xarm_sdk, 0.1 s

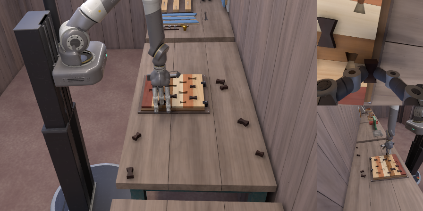R 419 81 71, 0 -8 -100, 3 -100 8, 7, tips 0 -15 176, 30 103 173, 0 15 178, -30 96 176. Base. Camera 419 -1309 1077, -1 80 -60, 100 -2 -4
arm.set_servo_cartesian([418.6, 81.0, 70.5, 175.3, -0.1, 1.7])
arm.set_gripper_position(40)
arm.move_thumb(0.0, -15.3, 175.9)
arm.move_index(30.3, 102.9, 173.4)
arm.move_middle(0.0, 15.2, 177.8)
arm.move_ring(-30.3, 95.8, 176.2)
base.move(0.0, 0.0, 0.0)

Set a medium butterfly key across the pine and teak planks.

arm.set_servo_cartesian([424.4, 114.7, 70.4, 175.7, 0.1, -3.8])
arm.set_gripper_position(0)
arm.move_thumb(0.0, -7.6, 172.5)
arm.move_index(30.3, 107.9, 170.0)
arm.move_middle(0.0, 2.6, 172.4)
arm.move_ring(-30.3, 95.4, 176.4)
base.move(-0.1, 0.0, 0.0)
